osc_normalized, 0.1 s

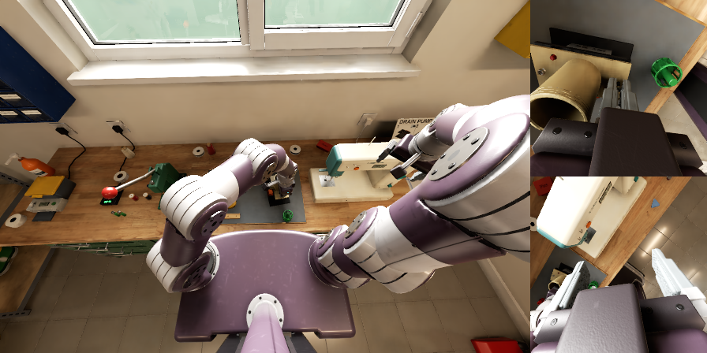R 303 -411 441, 24 -21 -95, -68 -73 -1, 94. L 380 -94 106, 0 0 -100, -98 -18 0, 8. Base. Camera 9 -3 885, 52 -1 -86, -2 -100 0

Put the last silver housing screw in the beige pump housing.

[0.000, 0.000, 0.000, 0.000, 0.000, 0.000, -1.00, -0.002, 0.001, -0.017, 0.000, 0.000, 0.000, 1.00, 0.000, 0.000, 0.000]
